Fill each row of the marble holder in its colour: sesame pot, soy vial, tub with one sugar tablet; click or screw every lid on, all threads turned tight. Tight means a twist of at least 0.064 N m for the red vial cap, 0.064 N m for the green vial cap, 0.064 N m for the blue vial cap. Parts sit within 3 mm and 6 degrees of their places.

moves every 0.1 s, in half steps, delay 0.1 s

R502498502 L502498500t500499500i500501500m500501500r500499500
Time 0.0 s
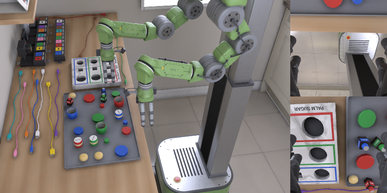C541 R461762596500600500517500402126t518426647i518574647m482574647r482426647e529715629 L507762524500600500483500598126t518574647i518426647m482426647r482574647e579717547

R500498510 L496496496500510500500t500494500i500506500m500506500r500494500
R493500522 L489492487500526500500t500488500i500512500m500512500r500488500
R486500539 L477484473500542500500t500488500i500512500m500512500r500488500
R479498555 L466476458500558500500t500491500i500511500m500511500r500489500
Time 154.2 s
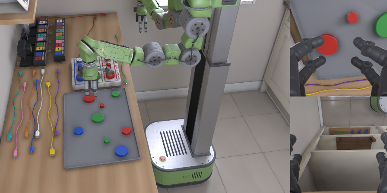C541 R502790766500600500518500402126t518426647i518574647m482574647r482426647e536744699 L446766559500600500517500402044t518530646i518470647m482470647r482530646e518723578

L538498412498428500500
L538498410498426500500
L536500412500426500500
L536500412500428498500
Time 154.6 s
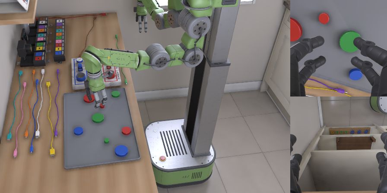C541 R502790766500600500518500402126t518426647i518574647m482574647r482426647e536744699 L453766540500600501567500425044t518530646i518470647m482470647r482530646e522721571

L534498412500428500500
L534498412498426500500
L536500412498426500500
L536498412498426500500
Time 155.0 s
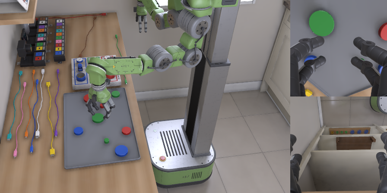C541 R502790766500600500518500402126t518426647i518574647m482574647r482426647e536744699 L460766521500600501596500472044t518530646i518470647m482470647r482530646e523717563

L536498414498428500500
L536504414498428500500
L534514419500426500500
L525528441500426500500
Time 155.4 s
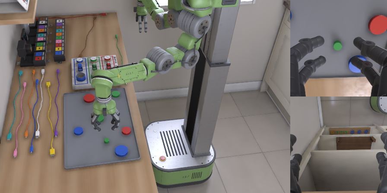C541 R502790766500600500518500402126t518426647i518574647m482574647r482426647e536744699 L467767504500600501598500520044t518530646i518470647m482470647r482530646e523715556

L514540467498430500500
L507538486498442500500
L504526496498456500500
L502512502498476500500
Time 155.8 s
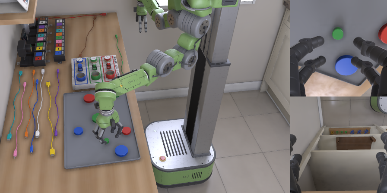C541 R502790766500600500518500402126t518426647i518574647m482574647r482426647e536744699 L469775497500600501578499563044t518530646i518470647m482470647r482530646e523715551

hold
hold
L502498500500500502500
hold
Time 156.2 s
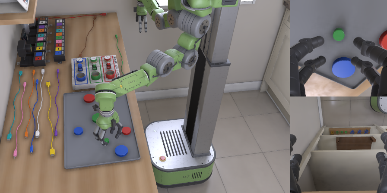C541 R502790766500600500518500402126t518426647i518574647m482574647r482426647e536744699 L469776497500600500573500568044t518530646i518470647m482470647r482530646e524715551

L502502500t500498500i500504499m500503500r500498500
L502514502t500492500i500509499m500508500r500492500
L502526502t500488500i500513500m500512500r500489500
L502534500t500488500i500512500m500512500r500489500
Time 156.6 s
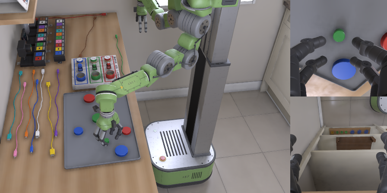C541 R502790766500600500518500402126t518426647i518574647m482574647r482426647e536744699 L469779497500600500573500568031t518523647i518476646m482476647r482524646e524717551

L502534500t500499500i500502500m500502500r500498500
L502522500498500500500t500495499i500507498m500508498r500492498
L502510502t500499500i500501500m500503500r500497500
L500502502t500497499i500503499m500504499r500497499
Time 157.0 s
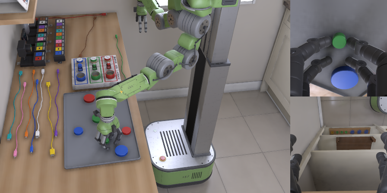C541 R502790766500600500518500402126t518426647i518574647m482574647r482426647e536744699 L469784497500600500573500568020t518518646i518482646m482483646r482518646e524719552

Lt500495499i500508498m500506498r500495499
L502500500t500492497i500513495m500510496r500490496
hold
Lt500491497i500514495m500508497r500492497
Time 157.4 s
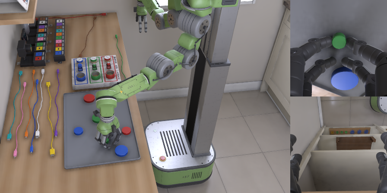C541 R502790766500600500518500402126t518426647i518574647m482574647r482426647e536744699 L469784497500600500573500568017t518517646i518484646m482491644r482511644e524719552

L502496500r500496499
L502486502500496500500t500491497i500513496m500503499
L500476506500494500500
L497464522500490500500
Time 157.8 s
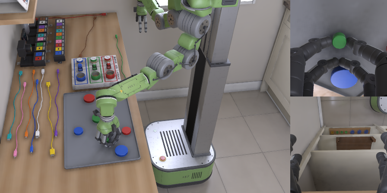C541 R502790766500600500518500402126t518426647i518574647m482574647r482426647e536744699 L469782497500600500572500570017t518517646i518484646m482494643r482507643e524718552

L494458544500488500500
L487462573500486500500
L482470595502486500500
L481480605502486500500
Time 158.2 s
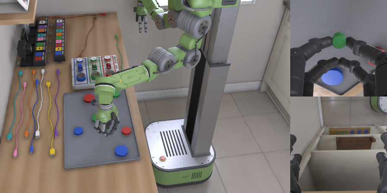C541 R502790766500600500518500402126t518426647i518574647m482574647r482426647e536744699 L466774512499600500565501576017t518517646i518484646m482494643r482507643e526715561

L479486609500488500500
L479490609502488498500
L479492607502486498500
L479494607502486500500
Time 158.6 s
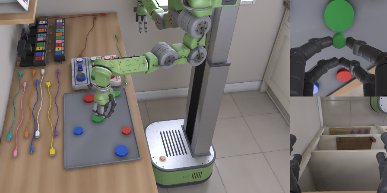C541 R502790766500600500518500402126t518426647i518574647m482574647r482426647e536744699 L461772535500600499557501582017t518517646i518484646m482494643r482507643e529719572

L479494609502486500500
L479492609502486500500
L479492609502486500500
L479492607502488500500
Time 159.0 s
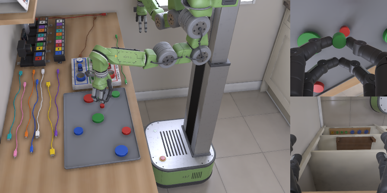C541 R502790766500600500518500402126t518426647i518574647m482574647r482426647e536744699 L457770556499600499549501587017t518517646i518484646m482494643r482507643e530722578

L479492607502488498500
L479492607502486500500
L479492605502486500500
L481492605502486500500
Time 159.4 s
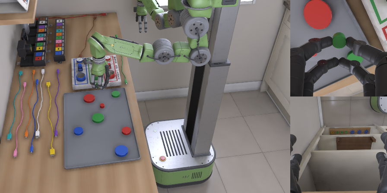C541 R502790766500600500518500402126t518426647i518574647m482574647r482426647e536744699 L452769582500600499539500592017t518517646i518484646m482494643r482507643e528722587

L479490605500486500500
L479492605500488500500
L479492607502488500500
L481494603502486502500
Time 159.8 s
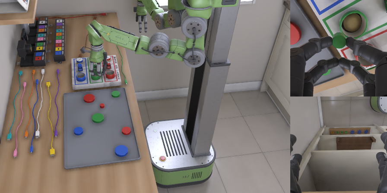C541 R502790766500600500518500402126t518426647i518574647m482574647r482426647e536744699 L447767605501600499530501595017t518517646i518484646m482494643r482507643e522718594

L481494599502486502500
L484496583502488500500
L487498565502488500500
L494504540502488502500
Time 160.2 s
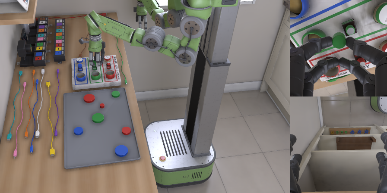C541 R502790766500600500518500402126t518426647i518574647m482574647r482426647e536744699 L444767624501600499520501598017t518517646i518484646m482494643r482507643e517714602

L499508520502492502500
L502504506
L502500500
hold
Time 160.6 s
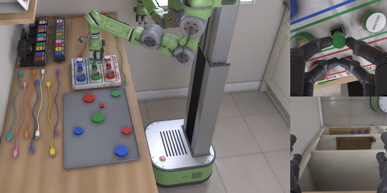C541 R502790766500600500518500402126t518426647i518574647m482574647r482426647e536744699 L443768627500600500517500599017t518517646i518484646m482494643r482507643e516714603

hold
L502502498500496500500
L502506496500494500500
L502512496500496500500
L502516498500496500500
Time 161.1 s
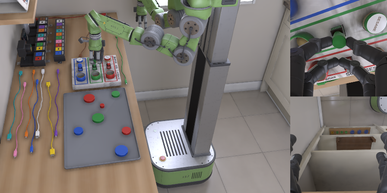C541 R502790766500600500518500402126t518426647i518574647m482574647r482426647e536744699 L443769627500600500514500599017t518517646i518484646m482494643r482507643e516715603

L502514498
L502508498500502502500
L502504496500514502500
L502500494500530500500
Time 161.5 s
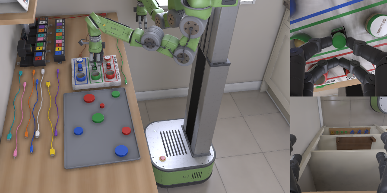C541 R502790766500600500518500402126t518426647i518574647m482574647r482426647e536744699 L443772627500600500515500599017t518517646i518484646m482494643r482507643e517716603

L498500490500558500500
L495500486500582500500
L495502484500594500500i500512496m500501500r500499500
L493502486500596500500i500513495m500503499r500498499
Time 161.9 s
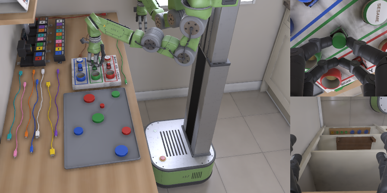C541 R502790766500600500518500402126t518426647i518574647m482574647r482426647e536744699 L442772625499600500558501581017t518517646i518484646m482494643r482507643e516719602

L490500490500596498500
L488500491500596498500
L486500493500596500500
L486500495500596500500
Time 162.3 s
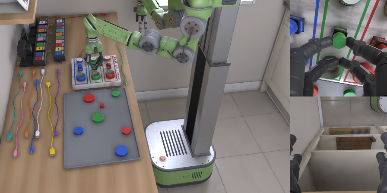C541 R502790766500600500518500402126t518426647i518574647m482574647r482426647e536744699 L440772623500600500597500523017t518517646i518484646m482494643r482507643e513721602

L486500499502596500500
L486500501502594500500
L488500503500594502500
L490500508500596502500
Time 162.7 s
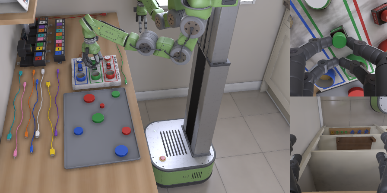C541 R502790766500600500518500402126t518426647i518574647m482574647r482426647e536744699 L436772623500600500589500454016t518517646i518484646m482494643r482508643e509723603

L492500510500596500500
L493500512500596500500
L495500512500596500500
L497500512500596500500
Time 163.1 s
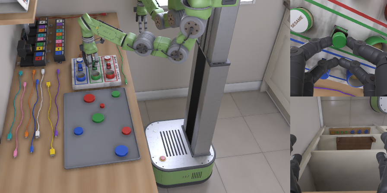C541 R502790766500600500518500402126t518426647i518574647m482574647r482426647e536744699 L434772626500600500536500407016t518517646i518484646m482494643r482508643e506725605

L501500514502596502500
L503500514502596502500
L505500512500596500500
L507500512500596500500
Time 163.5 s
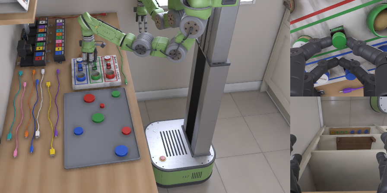C541 R502790766500600500518500402126t518426647i518574647m482574647r482426647e536744699 L434772629500600500475500403016t518517646i518484646m482494643r482508643e505727606

L512500511500594500500
L514500509500594500500
L516500507500596500500
L516500505502596500500e510510502
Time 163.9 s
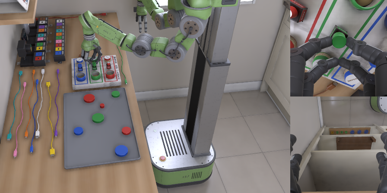C541 R502790766500600500518500402126t518426647i518574647m482574647r482426647e536744699 L436772631501600500418500443016t518517646i518484646m482494643r482508643e506730607

L516500501502596500500e514504499
L518500499500596502500
L518502497500596502500
L516500495500594500500
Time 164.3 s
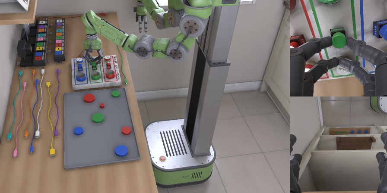C541 R502790766500600500518500402126t518426647i518574647m482574647r482426647e537744699 L439772632500600500402500520016t518517646i518484646m482494643r482508643e509733607

L512500493500578500500
L510500492502558500500
L506500496502532498500
hold
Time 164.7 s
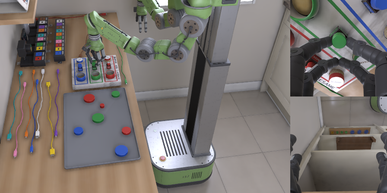C541 R502790766500600500518500402126t518426647i518574647m482574647r482426647e537744699 L442772631500600500425500566016t518517646i518484646m482494643r482508643e510735607

L502500498500500500500
hold
hold
L502498498t500493498i500510497m500502500
